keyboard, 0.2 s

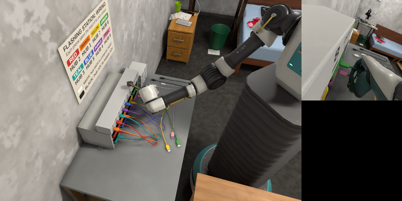R -33 937 817, -25 96 14, 40 -2 92, 0, tips 17 38 107, 20 50 108, 7 45 63, -11 43 56, -22 42 51. Base. Camera 1768, 0 76 65, 100 0 0

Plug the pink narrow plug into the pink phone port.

> d9 s2 thumb 0 -3 2 index 0 3 3
